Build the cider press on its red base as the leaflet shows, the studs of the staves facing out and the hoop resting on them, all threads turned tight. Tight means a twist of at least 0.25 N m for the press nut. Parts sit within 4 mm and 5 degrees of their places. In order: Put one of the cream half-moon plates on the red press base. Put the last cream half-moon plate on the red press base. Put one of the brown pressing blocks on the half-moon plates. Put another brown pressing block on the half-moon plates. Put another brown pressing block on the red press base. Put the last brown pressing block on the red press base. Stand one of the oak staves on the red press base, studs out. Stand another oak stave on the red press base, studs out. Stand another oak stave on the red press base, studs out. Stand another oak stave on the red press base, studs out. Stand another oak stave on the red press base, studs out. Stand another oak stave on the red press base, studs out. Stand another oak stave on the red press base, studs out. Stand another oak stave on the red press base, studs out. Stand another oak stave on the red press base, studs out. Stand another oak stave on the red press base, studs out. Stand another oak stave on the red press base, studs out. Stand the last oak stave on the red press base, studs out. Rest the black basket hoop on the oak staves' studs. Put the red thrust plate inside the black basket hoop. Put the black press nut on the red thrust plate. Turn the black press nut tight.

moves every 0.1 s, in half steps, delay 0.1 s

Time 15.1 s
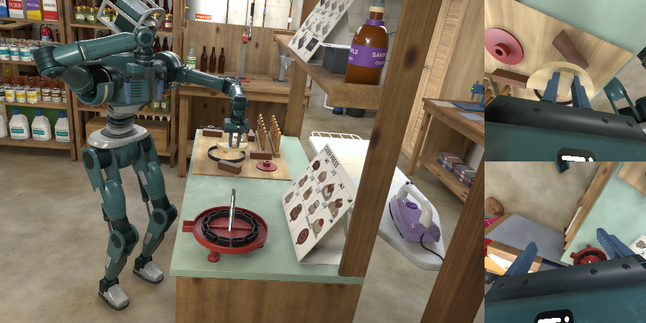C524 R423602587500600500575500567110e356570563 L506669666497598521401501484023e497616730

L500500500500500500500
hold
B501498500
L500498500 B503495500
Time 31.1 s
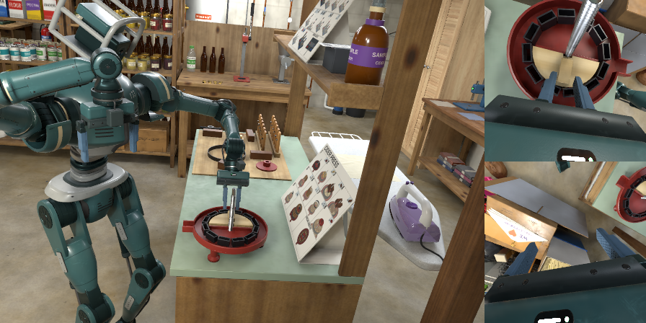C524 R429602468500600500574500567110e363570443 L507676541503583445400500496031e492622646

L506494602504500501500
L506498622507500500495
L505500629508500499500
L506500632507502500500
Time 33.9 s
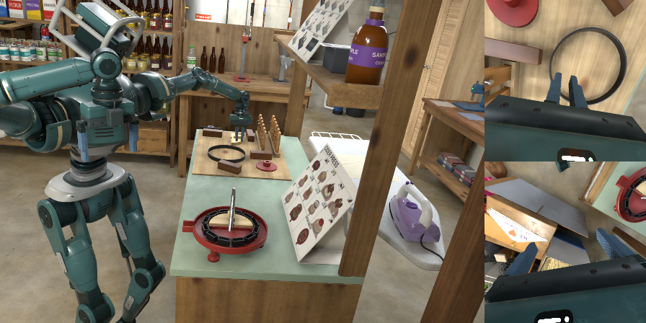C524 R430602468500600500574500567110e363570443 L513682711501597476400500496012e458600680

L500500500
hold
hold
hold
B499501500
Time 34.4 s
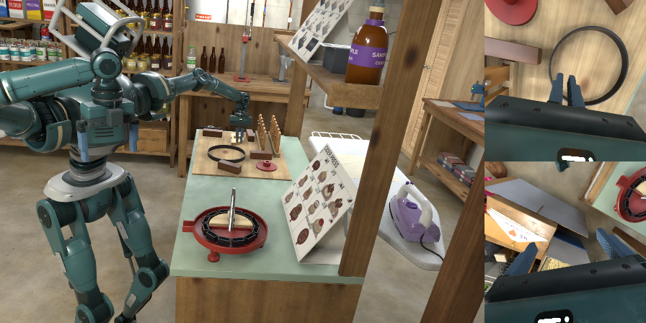C524 R429602468500600500574500567110e363570443 L513682712501597476400500496010e459600680

B496506500
B491512500
B486519500
B482524500
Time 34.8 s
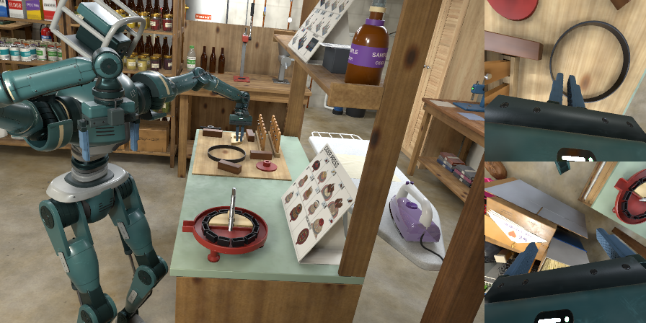C524 R429602471500600500574500567110e363570446 L513682715500597476400500496010e459600683

B479529500
B477532500
B475534500
B474535500
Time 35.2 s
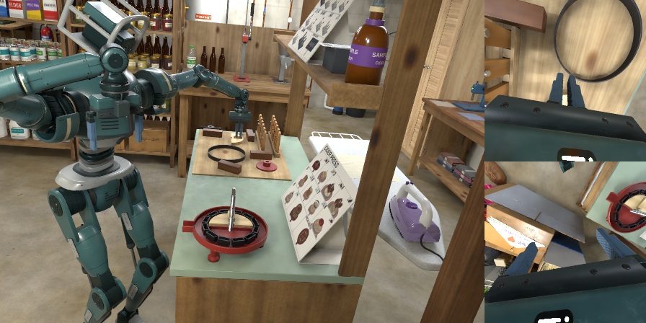C524 R428602487500600500574500567110e362570461 L512682731500597476400500496010e458600697

B474536500
B475534500
B477531500
B480527500
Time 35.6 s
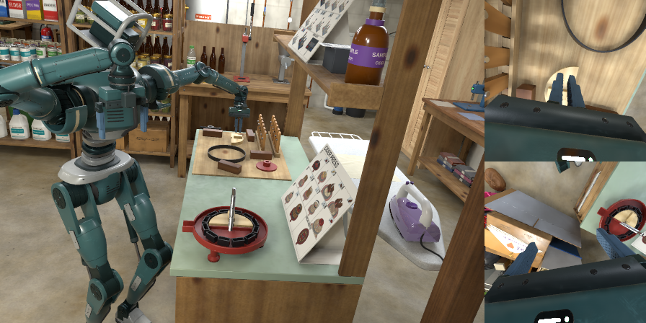C524 R427602506500600500574501567110e361570479 L511682750500597476400500496010e457600716

B484523500
B487517500
B492511500
B496505500
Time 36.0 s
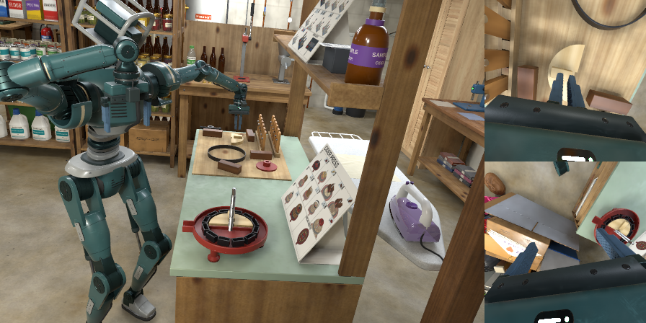C524 R427602517500600499574501567110e360570492 L510683761500597476400499496010e456600729

hold
hold
hold
hold
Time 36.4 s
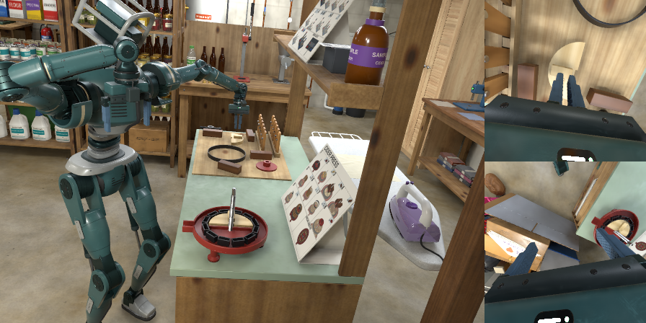C524 R427602518500600500574500567110e360570493 L510682761501597476400500496010e456600730

L505518494
L509532484
L509536484500502500500
L506530492
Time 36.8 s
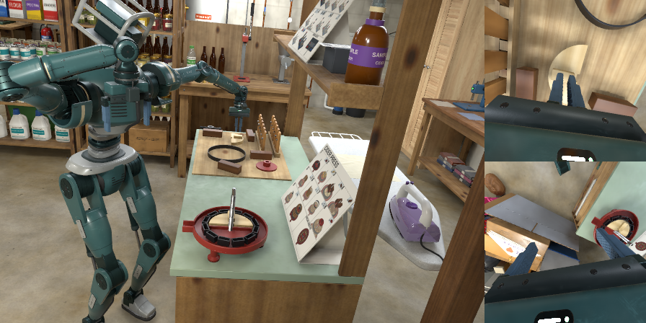C524 R427602518500600500574500567110e360570493 L511687759500597476400500496010e458601729

L504522498
L500516500
L499510502
hold
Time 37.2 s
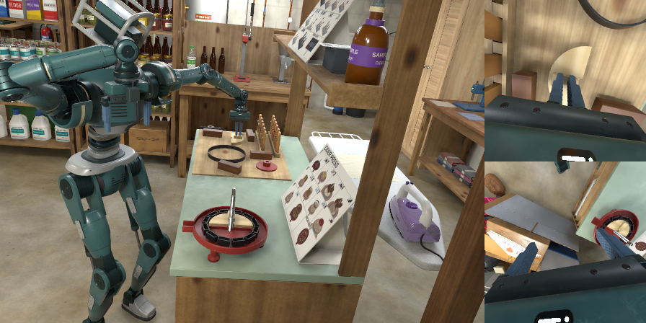C524 R427602518500600500574500567110e360570493 L512691759501597476400500497010e461603728

hold
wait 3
L499502502
hold
L494504501
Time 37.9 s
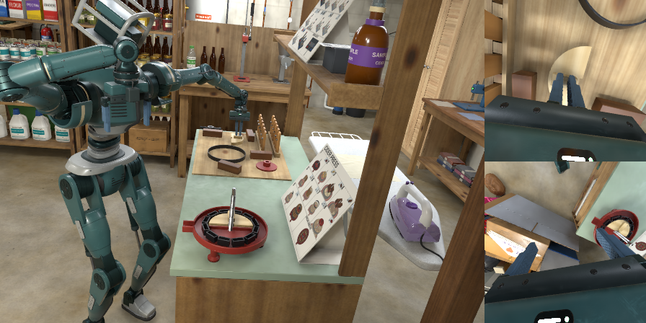C524 R427602518500600500574500567110e360570493 L512691759501597476400500497010e461604727

L483504500
L473504500
L470502500
L470502500
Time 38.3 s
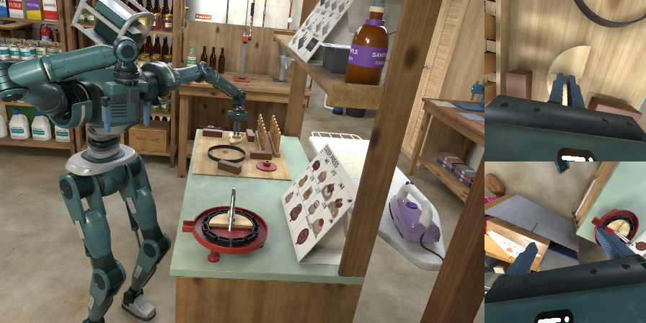C524 R426602518500600500574500567110e360570493 L509691759501597476400500497009e458602729

L473504500
L478504499
hold
hold
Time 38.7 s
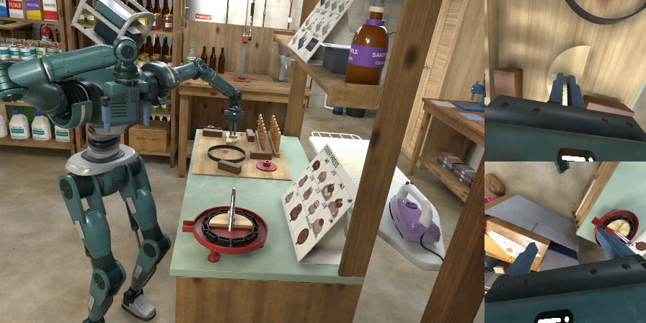C524 R426602518500600500574500567110e360570493 L504691759501597476400500497009e453599731

hold
L497482500500498500500
L500464500502492501506
L503462502507476500500
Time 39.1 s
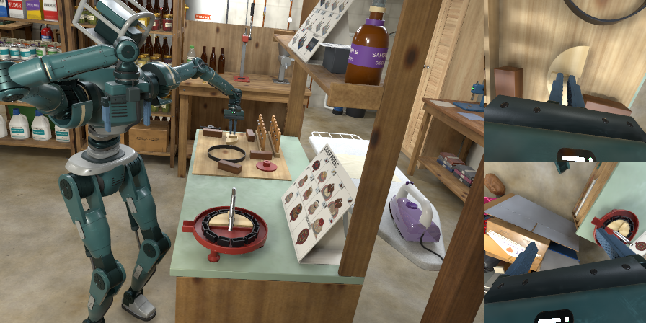C524 R427602518500600500574500567110e360570493 L504688759501597476400500495010e452598732

L506474502512460501511
L506488505515446504500
L508496506516436505506
L506498505517430508500
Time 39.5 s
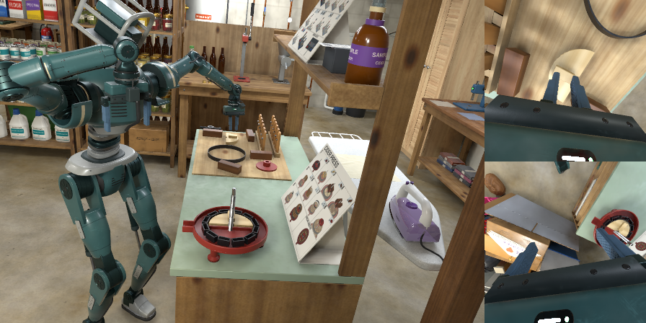C524 R427602518500600500574500567110e360570493 L505684760505599486407500464026e447591733

L505498504516430509507e510480493
L505500504513432512500
L505500504512430514506
L502502504512430517500
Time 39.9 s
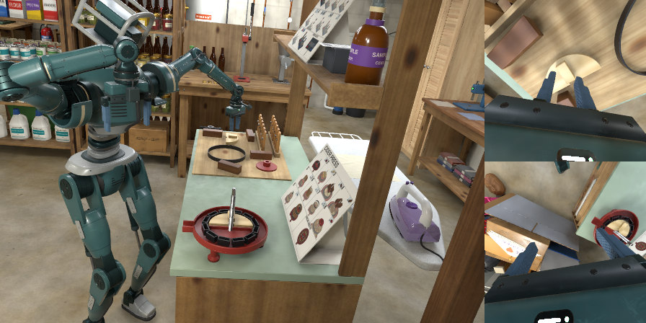C524 R426602518500600500574500567110e360569493 L506684761500600499436499423039e449587731

L502500501510430517506
L501500498507432518500
L500500500504438518503
L500500500502452514500
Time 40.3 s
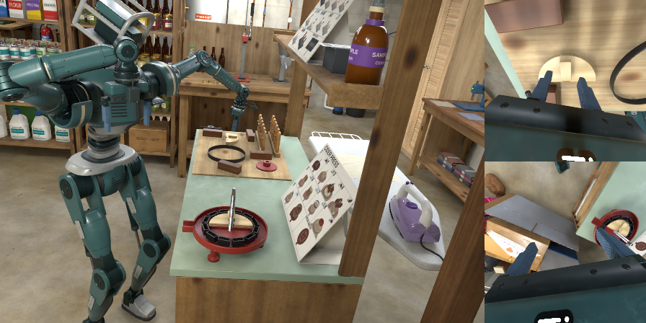C524 R427602518500600500574500567110e360569493 L506684761485599503482500402050e457588728

L501500498500466510500
L498500499499482504500
hold
hold
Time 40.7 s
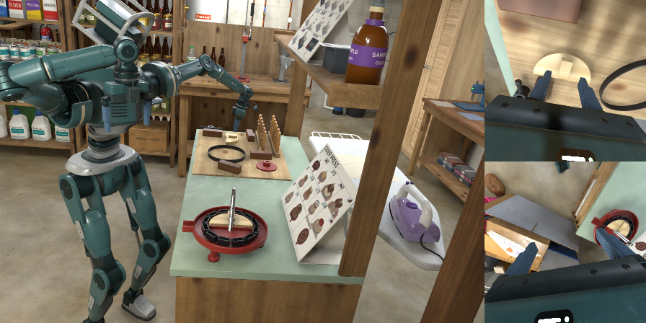C524 R427602518500600500574500567110e360570493 L505684761479598499503500400050e461593727

L502500501500500500500
hold
L501500498
hold
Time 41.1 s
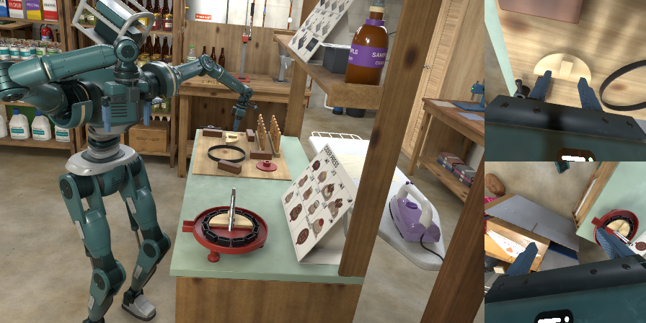C524 R427602518500600500574500567110e360570493 L506684761479598499503500400050e461593727

hold
L502522501
L503546502501498498500
L502556501
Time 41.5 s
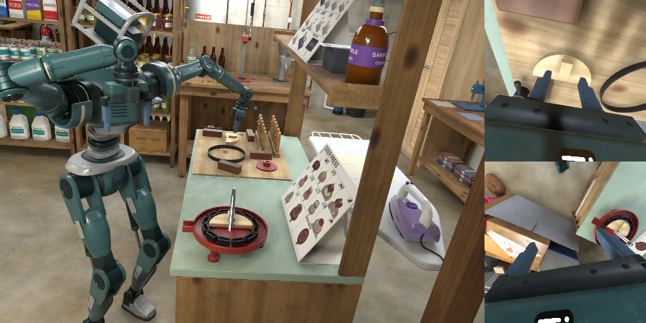C524 R426602518500600500574500567110e360570493 L506687761479598499503500400050e461594727

L500546503502500501460
L499526502502500501460
L500510500500500500460
L500502500500500500461
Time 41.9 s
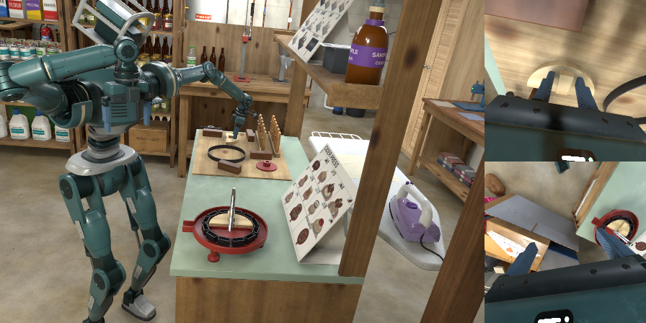C524 R427602518500600500574500567110e360570493 L506695761479598500504500400035e465600725

hold
L500500500
L500496500
L500472500
L500442497
